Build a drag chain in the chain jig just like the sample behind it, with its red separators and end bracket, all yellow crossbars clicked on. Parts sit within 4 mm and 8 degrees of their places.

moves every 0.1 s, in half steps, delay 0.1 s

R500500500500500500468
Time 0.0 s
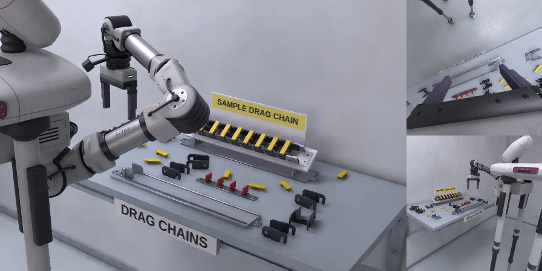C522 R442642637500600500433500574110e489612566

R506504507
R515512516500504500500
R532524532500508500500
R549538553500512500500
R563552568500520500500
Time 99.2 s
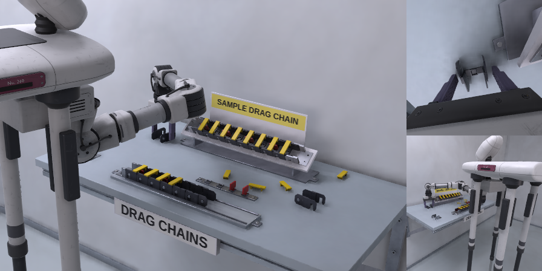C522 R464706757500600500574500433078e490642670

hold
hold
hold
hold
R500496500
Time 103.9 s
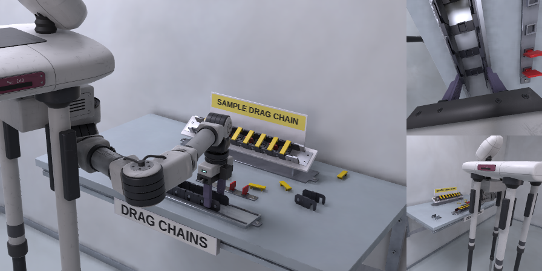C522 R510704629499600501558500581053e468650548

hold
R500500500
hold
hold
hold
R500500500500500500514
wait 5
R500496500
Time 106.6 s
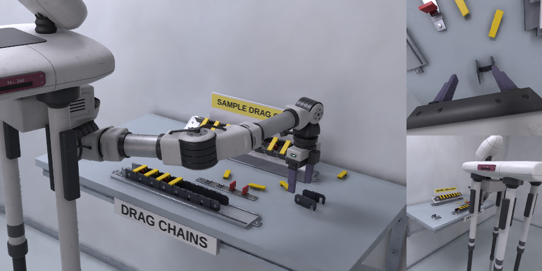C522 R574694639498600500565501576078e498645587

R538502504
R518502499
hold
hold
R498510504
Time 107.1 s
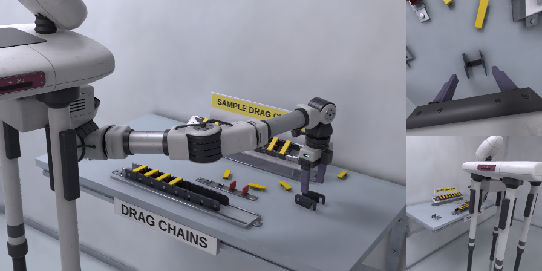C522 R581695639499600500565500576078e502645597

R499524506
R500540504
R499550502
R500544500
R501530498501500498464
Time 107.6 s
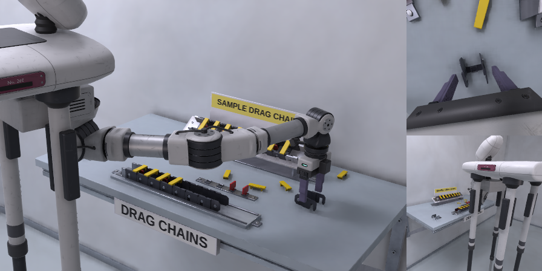C522 R581704640500600500565500576078e502649596

R500516500
hold
hold
hold
hold
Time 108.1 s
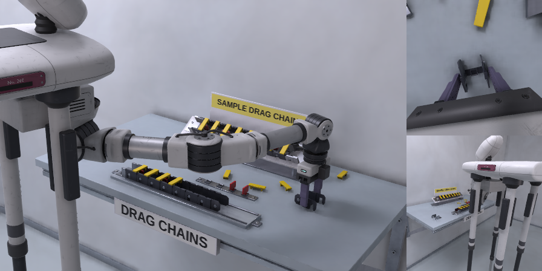C522 R581707640500600500565499576056e502651595

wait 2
R500498500
R500486500
R498470499500506500500
R486446496500534500500
R471434491499562502500
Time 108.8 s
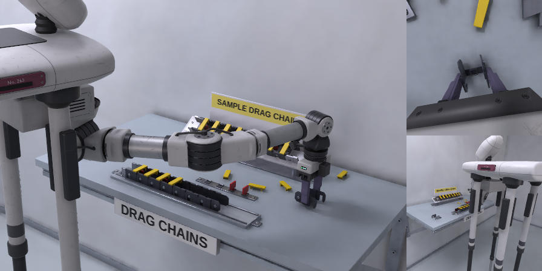C522 R581703640500600500566499575053e501649595

R452444485499580502500
R439466483502586501500
R436484482502590501500
R438494483502590501500
R440500482501590503500e471500447
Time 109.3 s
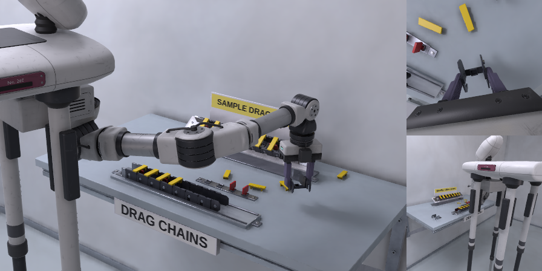C522 R568691637501600500599499513053e495642582

R442502482501590503500
R444502483499590502500
R443500485500590500500
R443500485502590501500
R444500483502590501500
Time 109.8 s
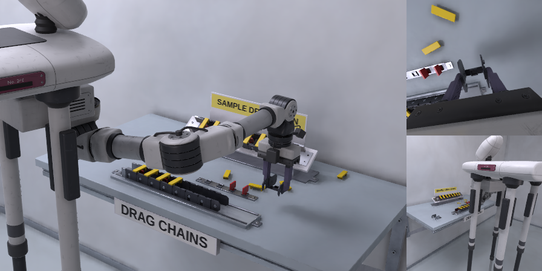C522 R552691632501600500576499435053e487640569

R444500483499590502500
R442500482499590502500
R438500483502590501500
R434500481502590501500
R428500478500588500500e451484462
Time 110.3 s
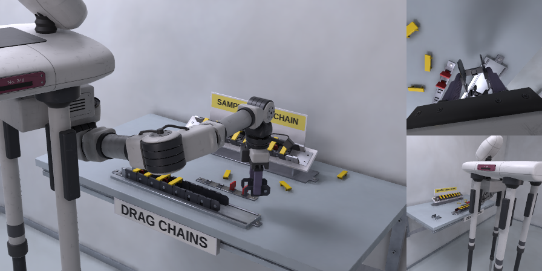C522 R536691627501600500501500400053e477635558

R427500478499580502500e449484463
R439500483501558503500
R461500489502534501500
R481500494500516500500
hold
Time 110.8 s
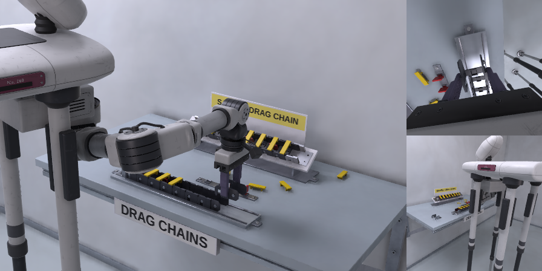C522 R520691622500600500443500418053e465631550

hold
hold
R498512504
R495526506
R496540505
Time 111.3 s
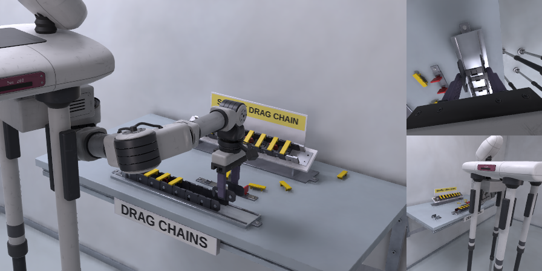C522 R519693622500600500442500419053e464631550

R499546502501500503500
R500540500
R500532500
R500522500
R500514500
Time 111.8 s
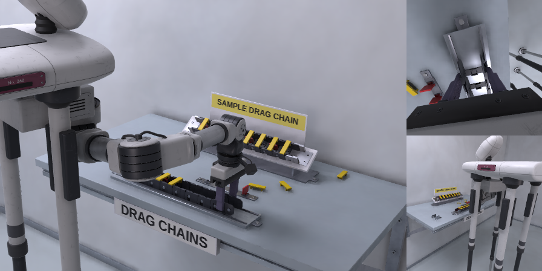C522 R518703623499600500442499419053e466636549

R500506500
hold
hold
R500504500
R500500500502500501514
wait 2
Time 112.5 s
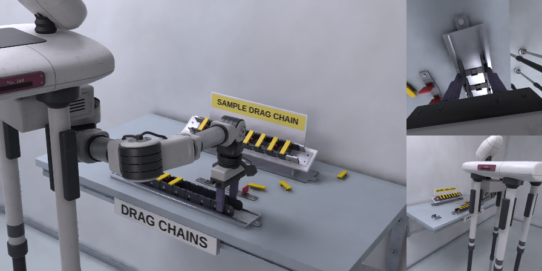C522 R518704623499600500442499419053e466636549

hold
hold
hold
R500498500
R500486500
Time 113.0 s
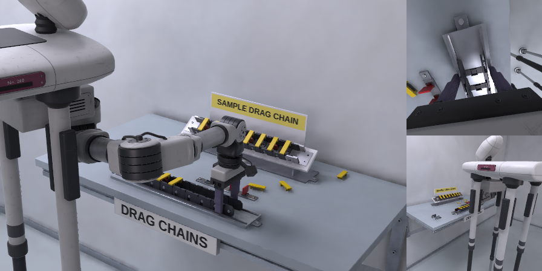C522 R518704623499600501442500419067e466637549

R499472502
R494456508500494500500
R484448521500486500511
R463460551500470500500
R444478580500456500500
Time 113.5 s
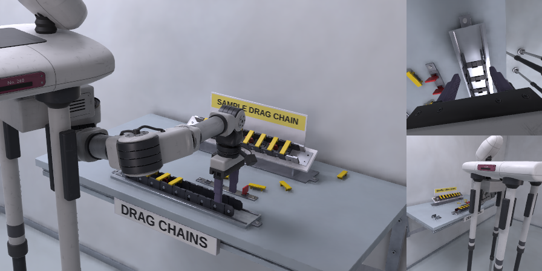C522 R517695625499600501446500416067e466632550

R434490597500444500500
R430496602500436500500e557504548
R427500603500428500500
R424502604502422501500
R421502600502418501500
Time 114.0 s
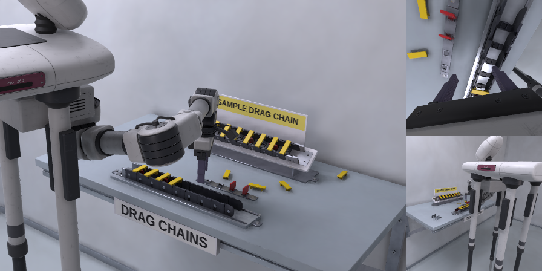C522 R499692650499600499497499400078e478631562

R419500595500414500500
R419502591500412500500
R417502585501414503500
R414502582501414503500e551514606
R410502578502414501500e544518617
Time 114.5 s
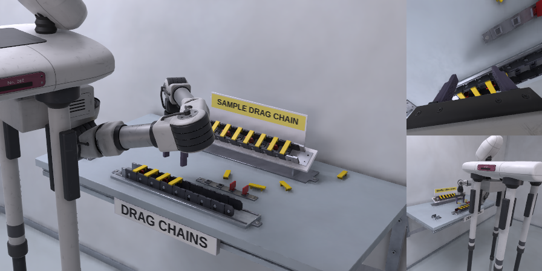C522 R477692675499600499570500429078e495632587

R407502574502414501500
R404502571502414501500
R400502566502414501500
R394504564502414501500
R389504561502418501500
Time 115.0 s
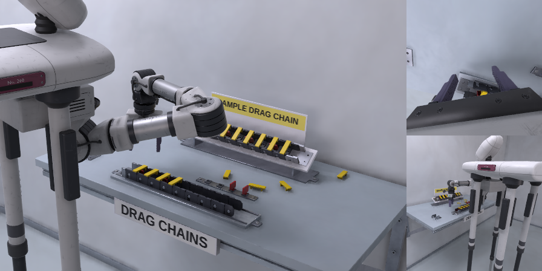C522 R451693694500600499600500503078e503635621

R386504558500422500500
R385504555500428500500
R386504552502436501500
R397504548502448501500
R410502543502458501500e450510596
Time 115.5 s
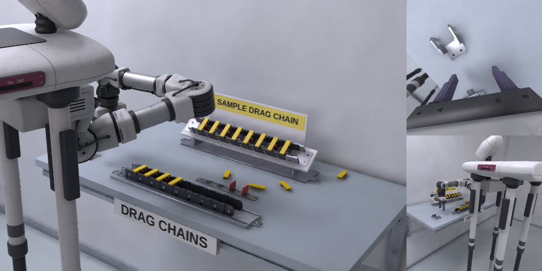C522 R420694709501600499574500568078e495635659

R436502530502472501500
R461502518502486501500
R483500508
hold
hold
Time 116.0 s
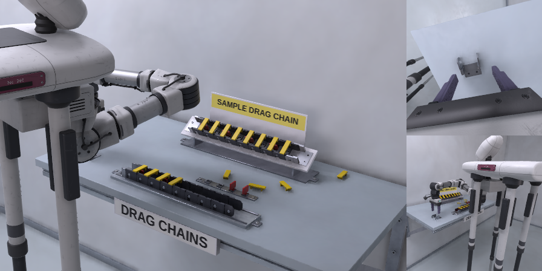C522 R405694716501600500556500583078e486636675

R500500500
hold
R498510495500498500500
R499520488
R500538487
R499550488
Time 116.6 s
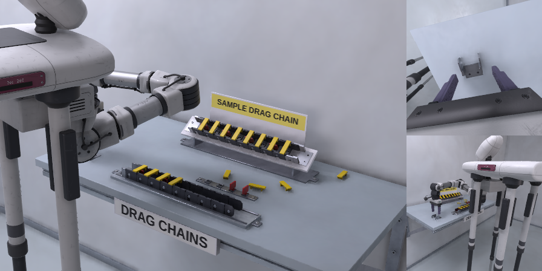C522 R404697715500600501556499583078e486637675

R499544493
R501530498499500502464
R500516500
hold
R500500500
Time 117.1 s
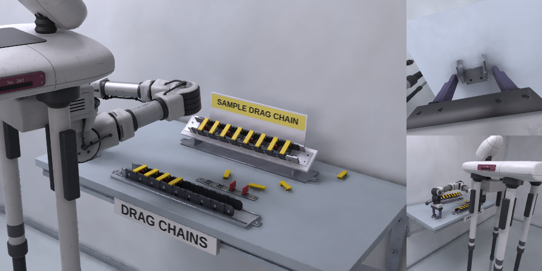C522 R404706714500600500556500583073e487641675

hold
hold
R500496500
R500484500
R503468499
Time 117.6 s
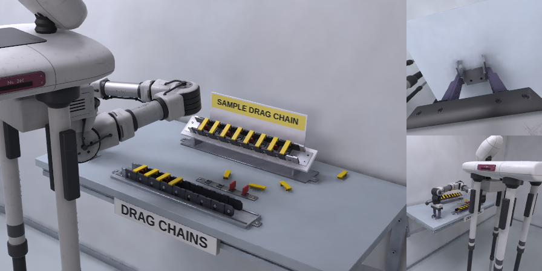C522 R404706714500600500556500583054e487641675

R516446494
R535432485
R569444470
R601468456
R617486450e560520373
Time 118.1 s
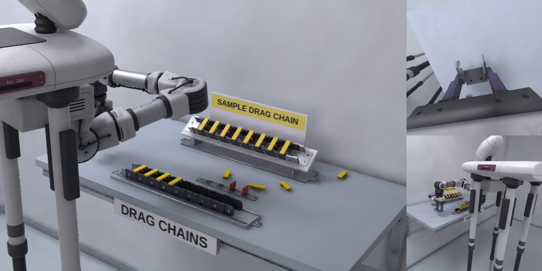C522 R415692709499600500556500583054e492636665

R620496449498502499500
R619500446
R618500444
R618500437
R616500434
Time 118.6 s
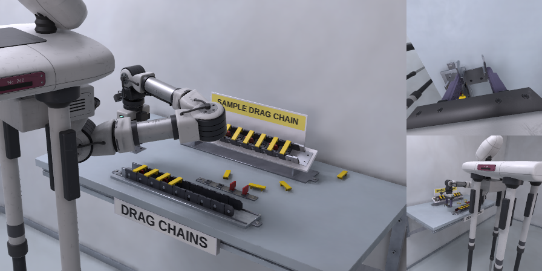C522 R448691695499600500556500583054e504642629

R611500430e485506359
R608502426499502497500e472492362
R604500420e465506370
R602500417e457512377
R597500412e445488385
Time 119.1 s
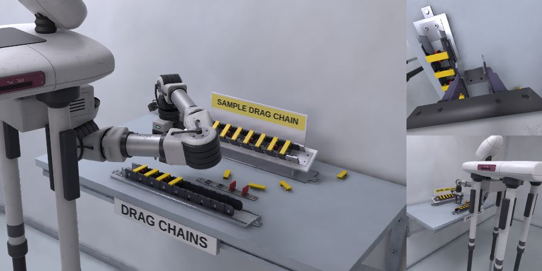C522 R477691675500600500557500582054e500645591

R592498408500502500500e439484398
R589498402
R585500400
R581500399e436486429
R579500398e436474438
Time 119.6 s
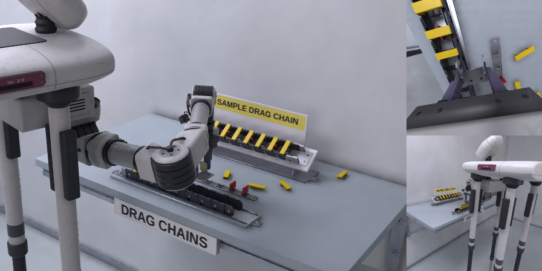C522 R502691650499600501558500582054e484647563

R578498395498502499500e444492448
R578498397e456512460
R572500405
R561500418
R546498442
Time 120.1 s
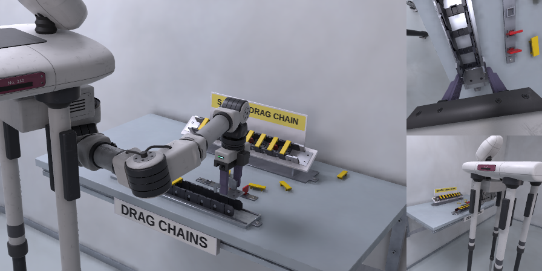C522 R522691623499600501558500581054e470646550

R529498465
R513500486
R503500497
hold
hold
R503512499
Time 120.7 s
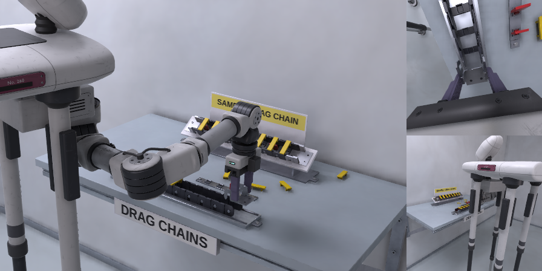C522 R528691616500600500558500581054e468646549

R505526498
R505538498
R503542499500498500500
R500538500
R500530500
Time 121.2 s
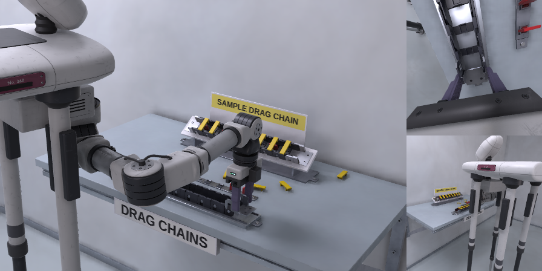C522 R529700616500600500558500582054e468650549

R500522500
R498514499
R500506500
hold
hold
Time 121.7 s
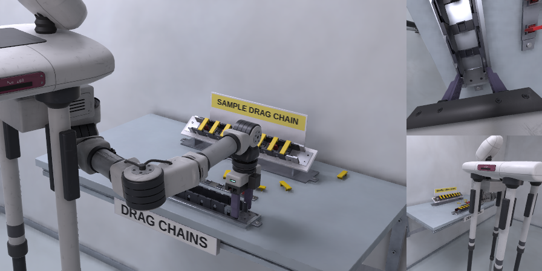C522 R529704616499600500557500582054e468653548

R500500500
hold
hold
hold
R500500500500500500513
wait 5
R500496500
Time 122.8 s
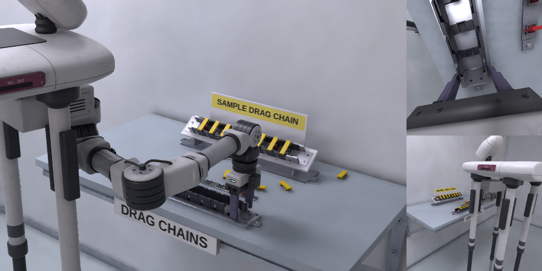C522 R529704616500600500558500582067e468653548

R500482500
R500468504498506499500
R499454517498520499500
R497454536500540500463
R496470562502564501500
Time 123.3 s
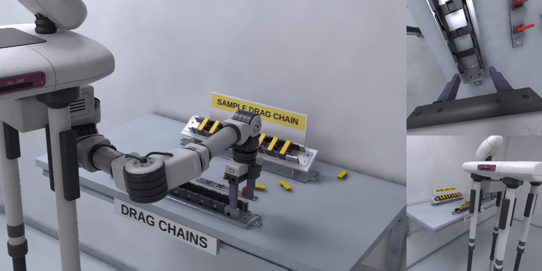C522 R528696618500600500566500575067e469649549

R494490576500582500500
R494500576500590500500
R494504572501592498500
R495504570501592498500
R495504574502592501500
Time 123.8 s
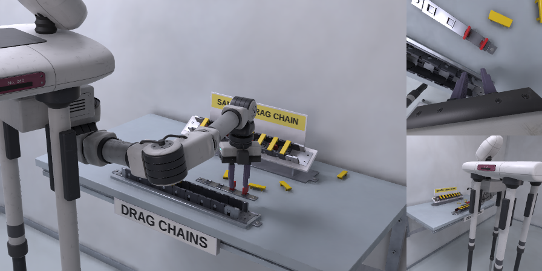C522 R527694637500600499600500507030e479642559

R495506579502590501500
R494506576501576498500
R496504557501552498500
R497502536502528501500
R500500515500512500500
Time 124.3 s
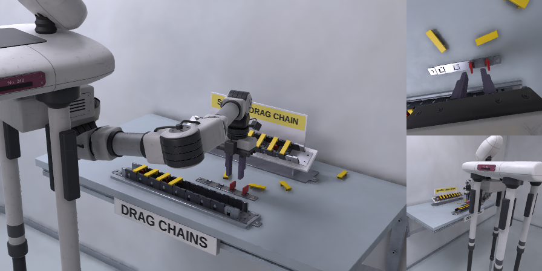C522 R525695656500600500583500444030e488637572

hold
hold
R495516498
R490534498502500501500
R493542497e500526491
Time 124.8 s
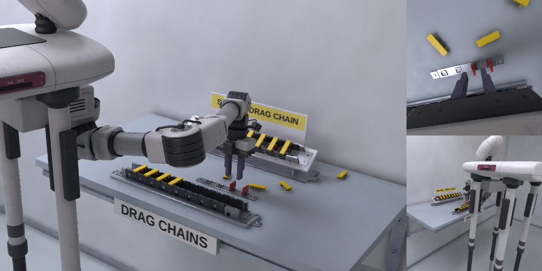C522 R524698656500600500581500442030e489637573

R498538499500500500470e503526497
R500522500
hold
R500500500
hold
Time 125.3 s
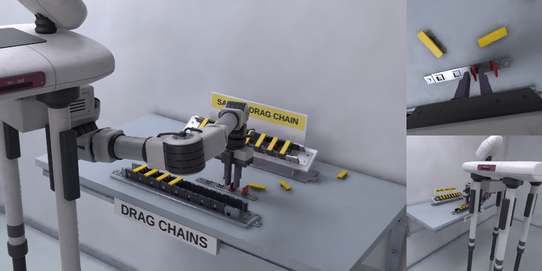C522 R524704656500600500581500442013e490642572

hold
R500498500
R500488500
R498474499500504500500
R487454494500528500500
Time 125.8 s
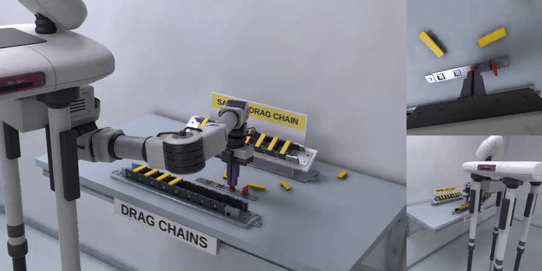C522 R524702656500600500581500441004e490642572

R475440488500554500500
R459450484500572500500
R446470480502580501500
R443486476502582501500
R443494476499584502500
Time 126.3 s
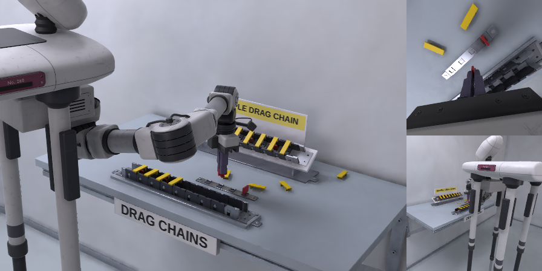C522 R514691652501600501536500407004e484632567

R443500476499584502500
R441502475500584500500e461478469
R435500473502582501500e466508465
R435500473501574503500e464506464
R451502478499554502500e469492477
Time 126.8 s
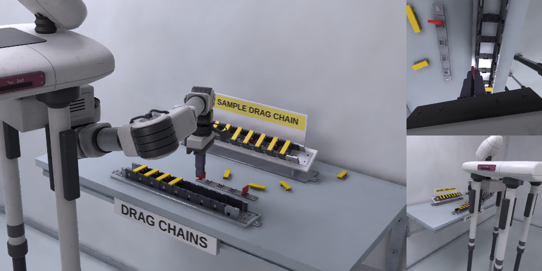C522 R497690645501600501460501408004e473626559

R467500485499530502500
R484500493500514500500
R495500498500504500500
hold
hold
R499510502
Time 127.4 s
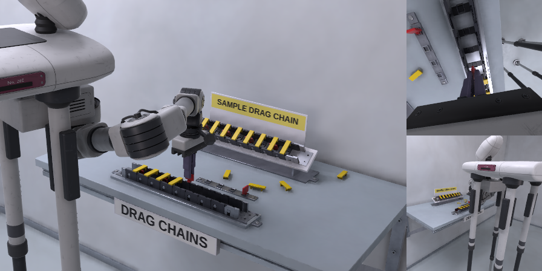C522 R491691642500600500442500419004e468625555

R497522503
R495534502
R496540500
R500536500
R500528500
